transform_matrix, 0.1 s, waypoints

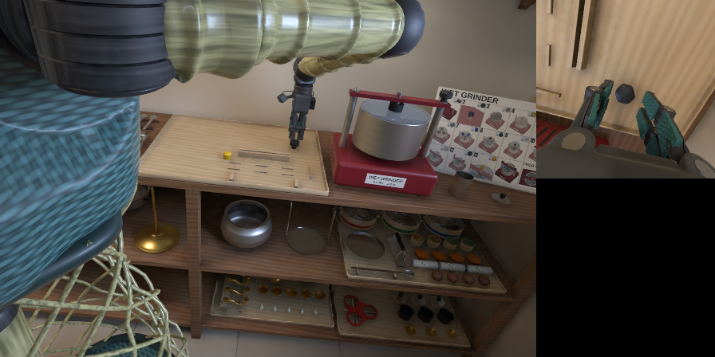R 856 17 74, -1 0 -100, 80 60 -1, 50. Base. Camera -119 -574 581, 69 49 -54, 63 -77 10
matrix: -0.604 0.797 -0.008 0.856 0.797 0.604 0.002 0.017 0.007 -0.005 -1.000 0.074; gripper: 0.050
base: 0.000 0.000 0.000

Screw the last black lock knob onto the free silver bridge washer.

matrix: -0.603 0.798 -0.008 0.855 0.798 0.603 0.003 0.016 0.007 -0.004 -1.000 0.072
